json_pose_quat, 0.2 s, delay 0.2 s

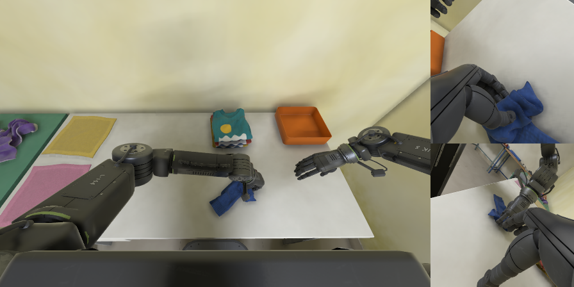R 364 -343 892, -3 17 -98, -17 97 17, 81, tips 13 -11 103, 18 89 104, 3 90 105, -10 90 102, -24 88 86. L 350 -140 799, -4 17 -98, -24 96 18, 20, tips 12 -22 105, 18 -55 105, 3 -54 106, -11 -53 102, -23 -57 92. Base. Head 0 54. Camera 126 -3 1423, 58 0 -81, 0 -100 0
{"right": {"position": [0.364, -0.343, 0.892], "rotation": [0.008, 0.085, -0.993, -0.087], "gripper": 0.081, "thumb": [0.013, -0.011, 0.103], "index": [0.018, 0.089, 0.104], "middle": [0.003, 0.090, 0.105], "ring": [-0.010, 0.090, 0.102], "little": [-0.024, 0.088, 0.086]}, "left": {"position": [0.350, -0.140, 0.799], "rotation": [0.012, 0.120, -0.989, -0.089], "gripper": 0.020, "thumb": [0.012, -0.022, 0.105], "index": [0.018, -0.055, 0.105], "middle": [0.003, -0.054, 0.106], "ring": [-0.011, -0.053, 0.102], "little": [-0.023, -0.057, 0.092]}, "base": [0.000, 0.000, 0.000], "head": [-0.002, 0.948]}

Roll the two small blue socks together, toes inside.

{"right": {"thumb": [0.013, -0.010, 0.103], "middle": [0.003, 0.089, 0.105], "little": [-0.024, 0.087, 0.086]}, "left": {"position": [0.348, -0.135, 0.798], "rotation": [0.006, 0.120, -0.992, -0.024], "gripper": 0.006, "thumb": [0.013, -0.030, 0.105], "index": [0.018, -0.048, 0.105], "middle": [0.003, -0.045, 0.106], "ring": [-0.011, -0.044, 0.103], "little": [-0.023, -0.048, 0.092]}}
